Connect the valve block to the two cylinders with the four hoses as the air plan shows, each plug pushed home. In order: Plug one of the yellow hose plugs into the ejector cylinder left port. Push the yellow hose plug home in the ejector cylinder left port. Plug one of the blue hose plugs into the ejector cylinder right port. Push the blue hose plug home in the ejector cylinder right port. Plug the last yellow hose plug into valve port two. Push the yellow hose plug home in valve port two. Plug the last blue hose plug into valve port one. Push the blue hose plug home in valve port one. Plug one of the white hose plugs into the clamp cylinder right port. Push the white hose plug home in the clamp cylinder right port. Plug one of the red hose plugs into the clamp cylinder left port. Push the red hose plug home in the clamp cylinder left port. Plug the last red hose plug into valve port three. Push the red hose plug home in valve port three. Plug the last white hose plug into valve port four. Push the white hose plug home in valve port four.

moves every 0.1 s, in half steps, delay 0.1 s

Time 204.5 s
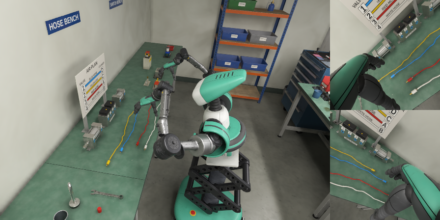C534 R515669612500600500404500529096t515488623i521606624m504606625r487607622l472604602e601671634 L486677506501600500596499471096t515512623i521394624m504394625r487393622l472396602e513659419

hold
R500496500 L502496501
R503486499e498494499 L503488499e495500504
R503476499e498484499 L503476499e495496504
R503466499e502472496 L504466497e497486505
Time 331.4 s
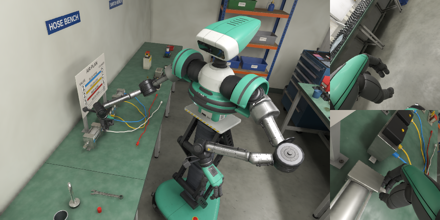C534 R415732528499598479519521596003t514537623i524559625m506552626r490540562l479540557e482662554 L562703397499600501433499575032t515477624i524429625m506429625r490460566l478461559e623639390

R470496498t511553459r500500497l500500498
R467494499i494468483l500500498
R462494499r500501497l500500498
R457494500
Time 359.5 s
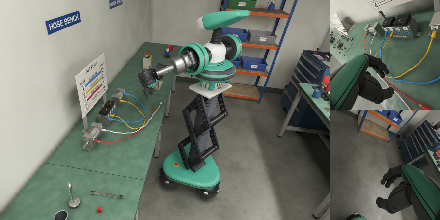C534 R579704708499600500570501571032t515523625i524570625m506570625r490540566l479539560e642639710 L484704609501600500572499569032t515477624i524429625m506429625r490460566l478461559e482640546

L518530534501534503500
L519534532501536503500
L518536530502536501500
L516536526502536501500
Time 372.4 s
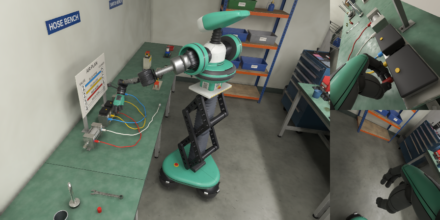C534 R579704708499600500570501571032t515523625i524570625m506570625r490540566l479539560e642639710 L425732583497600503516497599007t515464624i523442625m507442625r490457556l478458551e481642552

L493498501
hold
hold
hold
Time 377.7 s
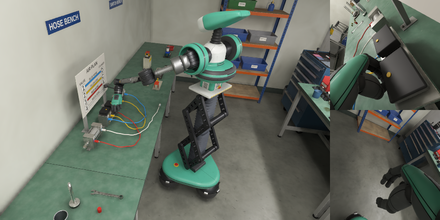C534 R579704708499600500570501571032t515523625i524570625m506570625r490540566l479539560e642639710 L423732583506600500511499599003t514463623i523441625m506448626r490459557l479459552e481645560

Lr500499499l500499499
L493504505
L501504503
L506504501
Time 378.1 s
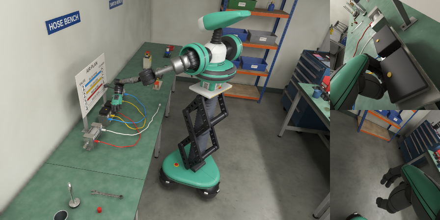C534 R580704708499600500570501571032t515523625i524570625m506570625r490540566l479539560e642639710 L423732583505600501511499599003t514463623i523441625m506448626r490458556l478458551e481645560

L506504501
hold
hold
L500498500500500500500
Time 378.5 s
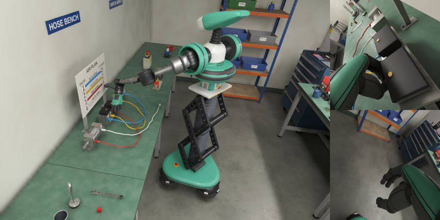C534 R579704708499600500570501571032t515523625i524570625m506570625r490540566l479539560e642639710 L424732583505600501511499599003t515463623i524441625m507449626r490458556l478458551e481644558

hold
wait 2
Lt510447461i494530484r500499500
Lt507459476i496520490m498518486r500500502l501501502
Lt502490496i499502498m500496497r500502506l501503504
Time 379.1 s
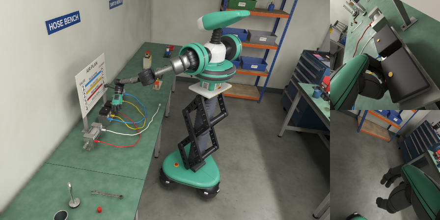C534 R579704708499600500570501571032t515523625i524570625m506570625r490540566l479539560e642639710 L424732583504600501511499599003t515463623i524441625m507449626r490457556l478458551e481644558

L503500499t500512501i501490500m500482499r500503506l500501505
Lt500515501i504489500m500482499r500501507l500501504
Lt500517501i503489500m500486499
Lt500508500i501496500m500495500r500500502l500500502
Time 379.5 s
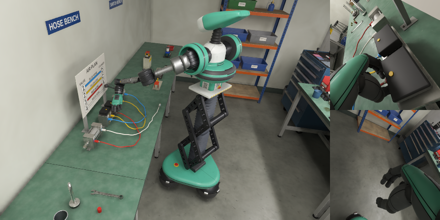C534 R579704708499600500570501571032t515523625i524570625m506570625r490540566l479539560e642639710 L424732583505600501511499599028t515474624i523431625m506431625r490460564l478460556e481644558

Lt500501500m500500501r500500501l500500502
L500498500m500502501r500500501
L502488501
L505476498501500498500l501500501
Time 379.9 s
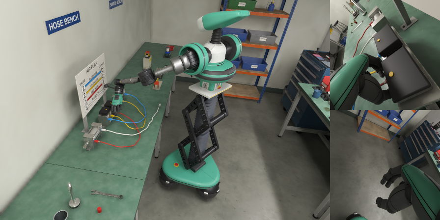C534 R579704708499600500570501571032t515523625i524570625m506570625r490540566l479539560e642639710 L424731583505600501511499599034t515478624i524429625m506429626r490460566l478460558e481644557

L514462498
L530454499500502500500
L557456507500506500500l500501501
L578462515500514500500
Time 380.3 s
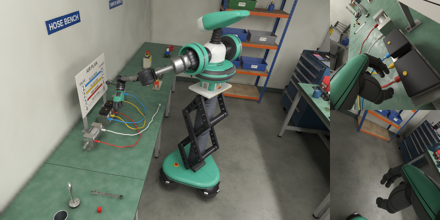C534 R579704708499600500570501571032t515523625i524570625m506570625r490540566l479539560e642639710 L428723583505600501513498599033t515477624i524429625m506430625r490460566l479460559e481640551

L580474523502524501500
L576486528502532501500
L569496531500536500500
L563500530500536500500
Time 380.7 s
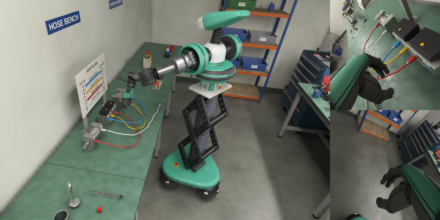C534 R579704708499600500570501571032t515523625i524570625m506570625r490540566l479539560e642639710 L445718588504600501531498595033t515477624i524429625m506430625r490460566l479461560e482636541

L558502532502536501500
L555502533502536501500
L555504533501536503500e499500502
L552506534501536503500
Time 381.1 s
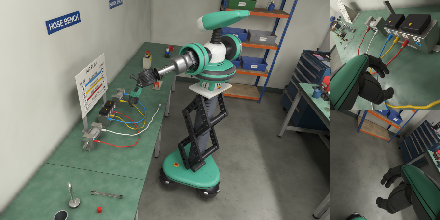C534 R579704708499600500570501571032t515523625i524570625m506570625r490540566l479539560e642639710 L458719595503600501556498583033t515477624i524429625m506430625r490460566l479461560e483636539

L550506535502536501500
L548506534502536501500
L548506534501536503500
L548506534501536503500
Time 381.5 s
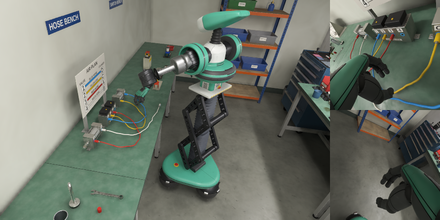C534 R579704708499600500570501571032t515523625i524570625m506570625r490540566l479539560e642639710 L468720602501600501576498565033t515477624i524429625m506430625r490460566l479461560e483637540

L548508534502536501500
L547508535502536501500
L546510537501536503500
L546510537501536503500
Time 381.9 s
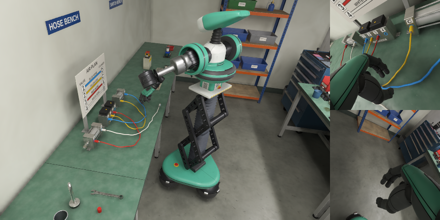C534 R579704708499600500570501571032t515523625i524570625m506570625r490540566l479539560e642639710 L479721610500600502591499542033t515477624i524429625m506430625r490460566l479461560e483640542

L548512538502538501500e498512521
L550512539502536501500
L549514541501536503500
L552516543501536503500
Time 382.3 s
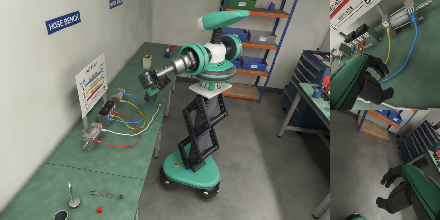C534 R579704708499600500570501571032t515523625i524570625m506570625r490540566l479539560e642639710 L489724618499600503599500517033t515477624i524429625m506430625r490460566l479461560e483644547

L553520545502536501500
L554524548502534501500
L551530549502528501500e508528547
L549534545501522503500
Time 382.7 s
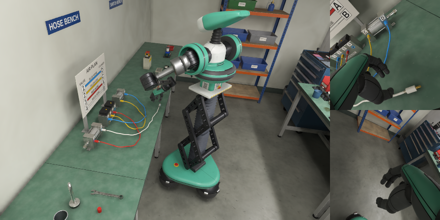C534 R579704708499600500570501571032t515523625i524570625m506570625r490540566l479539560e642639710 L500729628499600504600502491033t515477624i524429625m506430625r490460566l479461560e485650554

L536536534
L521536520
L509520509501500498500
L504506502
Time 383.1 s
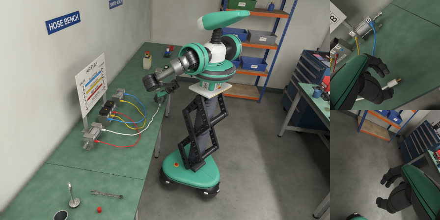C534 R579704708499600500570501571032t515523625i524570625m506570625r490540566l479539560e642639710 L507736634498600504599503484033t515477624i524429625m506430625r490460566l479461560e487656562

hold
hold
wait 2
L498498499
hold
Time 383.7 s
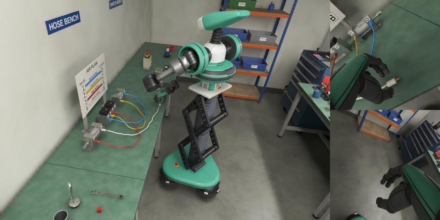C534 R579704708499600500570501571032t515523625i524570625m506570625r490540566l479539560e642639710 L507736634499600505599502484033t515477624i524429625m506430625r490460566l479461560e488657562

hold
L498500499i500499501m500501500
L496508500499502502500t500496501i500504501m500505500
L496516500499504502500t500496500m500505500
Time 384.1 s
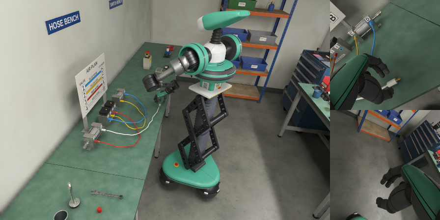C534 R579704708499600500570501571032t515523625i524570625m506570625r490540566l479539560e642639710 L507736634499600505599502484033t515477624i524428626m506430625r490460566l479461560e488657562

L498524499500504500500t500495500i500507500m500506500
L498526499500504500500t500494500i500507500m500506500
L498522499i500507500m500506500
L500516500t500496500i500507500m500506500
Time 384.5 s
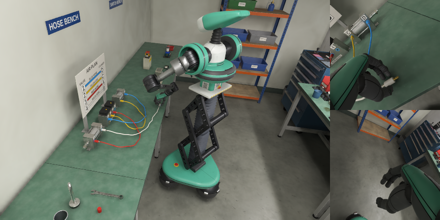C534 R579704708499600500570501571032t515523625i524570625m506570625r490540566l479539560e642639710 L506742634498600504598503480018t515471625i524437626m506438626r490460566l479461560e488658562

L500508500t500495500i500507500m500506500
Lt500495500i500507500m500506500
Lt501489497i498507497m499506497l500500499
Lt504466484i496517491m499516490r500500497l500500498
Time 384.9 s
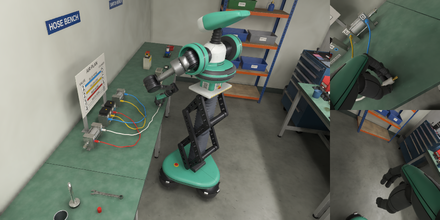C534 R579704708499600500570501571032t515523625i524570625m506570625r490540566l479539560e642639710 L506743634498600505598503481011t515469625i525443627m507443627r490460566l479461560e489658563

Lt509449466i494526485m498525483l501500497
Lt510445458i494529483m497527481r500500497
Lt510445459i493529484m495528482r500500497l501499497
Li493530483m497528481r500500497
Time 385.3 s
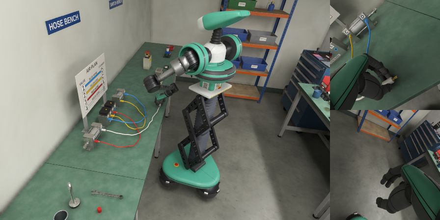C534 R579704708499600500570501571032t515523625i524570625m506570625r490540566l479539560e642639710 L506743634498600504598502480007t514466624i523444625m506444625r490460563l479461557e489659563

Lm497529481r500500497l501500498
Li493531482m497529480r500500497l500500498
hold
L498496499m497530480r500499497l500500498
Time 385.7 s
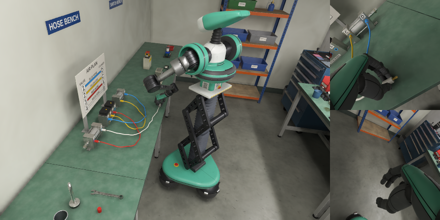C534 R579704708499600500570501571032t515523625i524570625m506570625r490540566l479539560e642639710 L506743634498600505598503481007t514466624i524444625m507443625r490460559l479460554e489659563

L496490498
L487474500500496500500l500499498e489484499
L473462500500490500500
L459454497499480497500t511447460m497530479r499499499
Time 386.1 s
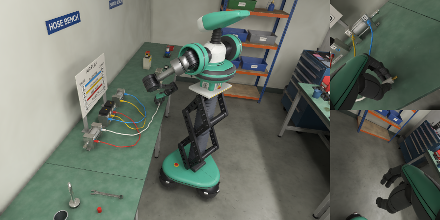C534 R579704708499600500570501571032t515523625i524570625m506570625r490540566l479539560e642639710 L504739634498600504598503483007t514465624i524444626m506443626r491459557l479460552e488657562

L451454490499472497500
L446458486499466497500r499498499l500499500
L447466482499464497500
L450472479499464497500
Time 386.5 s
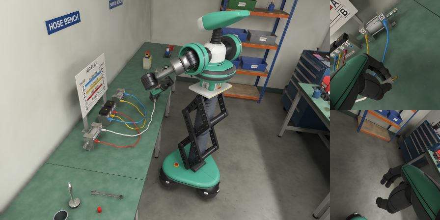C534 R579704708499600500570501571032t515523625i524570625m506570625r490540566l479539560e642639710 L494730632499600504600500504007t515465624i524444626m507443626r490458556l478459551e485652559

L452478475498464499500
L453482474499464497500e492484489
L451486473501466498500e492482489
L451488473501466498500
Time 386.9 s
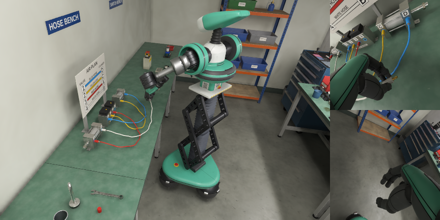C534 R579704708499600500570501571032t515523625i524570625m506570625r490540566l479539560e642639710 L483726627500600503595499530007t515465624i524444626m507443626r490457556l478458551e484649556

L455490470499464497500
L456494468498464499500
L455496465498466499500
L454498463499466497500
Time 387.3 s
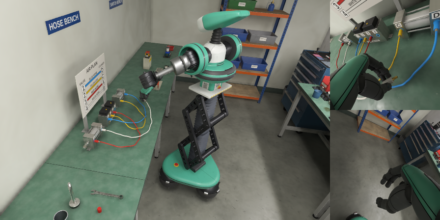C534 R579704708499600500570501571032t515523625i524570625m506570625r490540566l479539560e642639710 L473724620501600503584498554007t515465624i524444626m507443626r490457556l478458551e483647553

L452500462499466497500
L451502459499464497500
L451504455499466497500
L451508450499470497500
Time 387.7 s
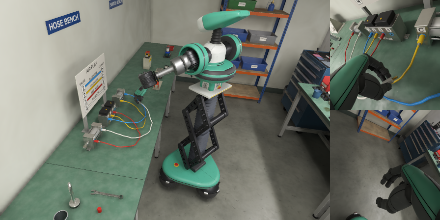C534 R579704708499600500570501571032t515523625i524570625m506570625r490540566l479539560e642639710 L463725612502600503567496574007t515465624i524444626m507443626r490457556l478458551e483646550

L452512448498476499500e498484481
L461512453500486500500
L472510463
L487508477
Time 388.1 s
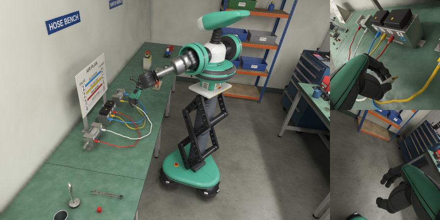C534 R579704708499600500570501571032t515523625i524570625m506570625r490540566l479539560e642639710 L454727602503600503556496583007t515465624i524443626m507443626r490457556l478458551e483643546

L495502493
hold
hold
hold
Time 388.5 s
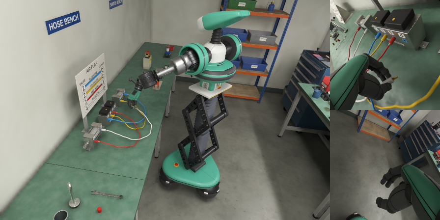C534 R579704708499600500570501571032t515523625i524570625m506570625r490540566l479539560e642639710 L452728600503600503556496583007t515465624i524443626m507443626r490457556l478458551e483642545

hold
L486502488502490501500
L470506476502478501500
L457508471503468499500
L452508475504464500500
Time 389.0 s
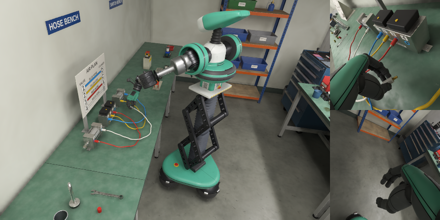C534 R579704708499600500570501571032t515523625i524570625m506570625r490540566l479539560e642639710 L449729597502600504549496587007t515465624i524443626m507443626r490457556l478458551e483642545

L449508481504462502500
L446506488504464502500
L442506495502472501500
L445504498502480501500
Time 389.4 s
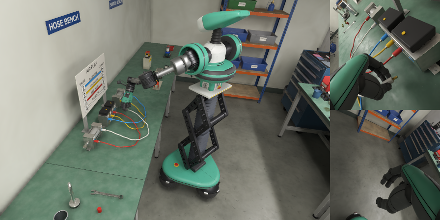C534 R579704708499600500570501571032t515523625i524570625m506570625r490540566l479539560e642639710 L438731594501600507524493597007t515465624i524444626m507443626r490457556l478458551e483644549

L457502500502490501500
L472500501
L488500501499500502500
Lt510447461m497531478
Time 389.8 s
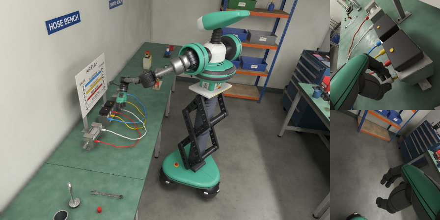C534 R579704708499600500570501571032t515523625i524570625m506570625r490540566l479539560e642639710 L429731594500600508515492599007t515465624i524444626m507443626r490457556l478458551e482646555

hold
hold
L494500499500498500500
L489500499
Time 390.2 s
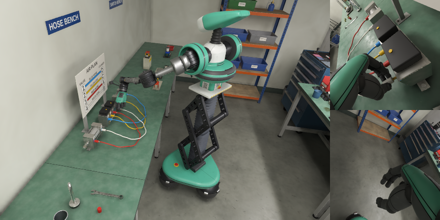C534 R579704708499600500570501571032t515523625i524570625m506570625r490540566l479539560e642639710 L428731594499600508515493599007t514466624i524444626m506443626r490457556l478458551e482646556

L489500499500498500500
L493500501
L492500503
hold
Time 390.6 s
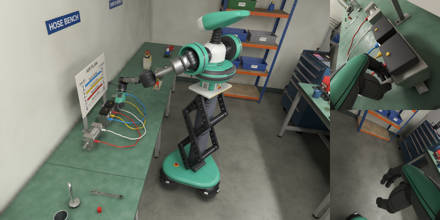C534 R579704708499600500570501571032t515523625i524570625m506570625r490540566l479539560e642639710 L426732594499600507514493599007t514466624i524444626m506443626r490457556l478458551e482647558

L496498500
hold
hold
hold
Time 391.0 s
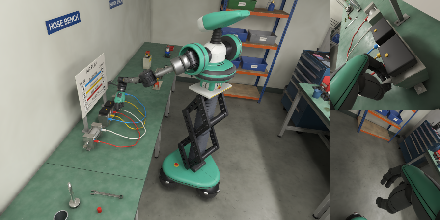C534 R579704708499600500570501571032t515523625i524570625m506570625r490540566l479539560e642639710 L426731594499600508514493599007t514465624i524444626m506443626r490457556l478458551e482647559

L496500503
L492500503
L490500502
L489500503
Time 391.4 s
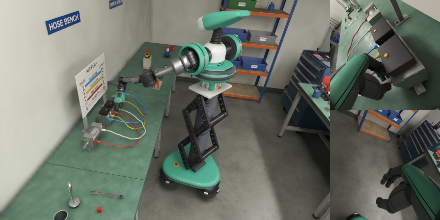C534 R579704708499600500570501571032t515523625i524570625m506570625r490540566l479539560e642639710 L425731594500600507514493599007t514465624i524444626m506443626r490457556l478458551e482647559

L487500504
L487500504
L491500504
hold
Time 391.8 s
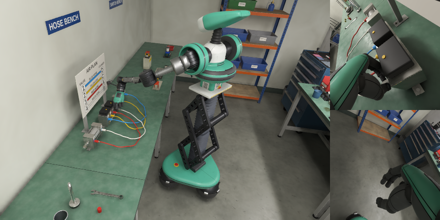C534 R579704708499600500570501571032t515523625i524570625m506570625r490540566l479539560e642639710 L424732594500600507514493599007t513465623i523444626m506443626r490457556l478458551e482647561

hold
L495500502t506469486i497517493m499518490
L498500499500500500500t499500500i500501500m500501500
L500500500t500501500i500499500m501499500
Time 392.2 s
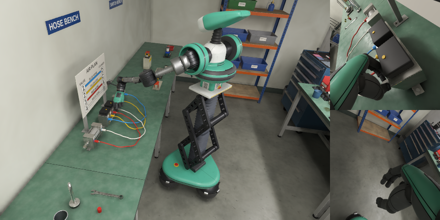C534 R579704708499600500570501571032t515523625i524570625m506570625r490540566l479539560e642639710 L424731594500600507514493599007t513466624i524443626m505443626r490457556l478458551e482647561

L503502499t500500499i499498500m503498500
L504500500t501500499i499498499m501498499
L507500499501498498500t501501500i500498500m500498500
L512502499500498496500t501505500i500493499m500494499r500501504l500501501
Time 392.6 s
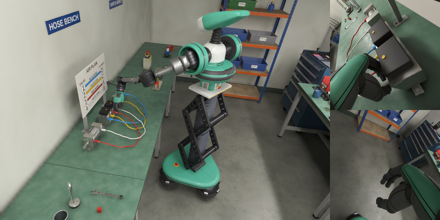C534 R579704708499600500570501571032t515523625i524570625m506570625r490540566l479539560e642639710 L424732594500600507514493599013t513469624i523441626m506440626r490457556l478458551e482647560

L517504498t501503501i500495500m500495500l501502505
L512504499m500497500r500502507l500501504
Lt501499500r500500504l500501503
Lt501499500r500499503l500500502
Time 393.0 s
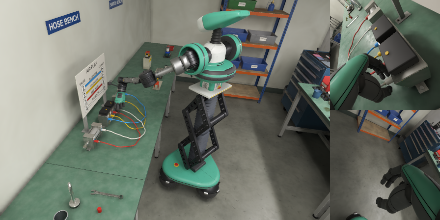C534 R579704708499600500570501571032t515523625i524570625m506570625r490540566l479539560e642639710 L427732594501600507513493599022t514472624i523435625m506435625r490459561l478460555e482647559

Lr500500502
Lt501498500i500503500m500503500r500501503l501501504
Lt500496500i500505500m500506500
L501498503501500498500t500496500i500505500
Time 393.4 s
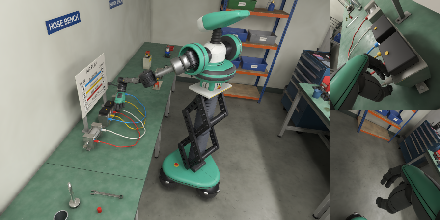C534 R579704708499600500570501571032t515523625i524570625m506570625r490540566l479539560e642639710 L427732594502600507513493599018t515470624i523437626m506437626r490459565l478461559e482647559

Lt500496501i500506500m500506500
Lt500496500i500506500m500506500
Lt500501500i500501500m500506500
L499500502t500500499i500500499m500506499
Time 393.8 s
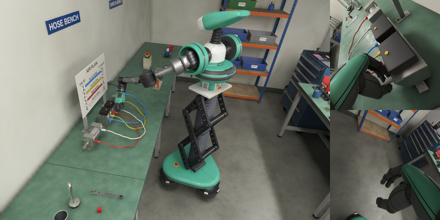C534 R579704708499600500570501571032t515523625i524570625m506570625r490540566l479539560e642639710 L427732594502600508513492599010t515468625i524441627m506444626r490459566l479461560e482647559

L498500504m500507499
L497498505499500497500m500507499
L492498507m500507499
L487498507t502476492i498512496m499512493r500500499l500499499
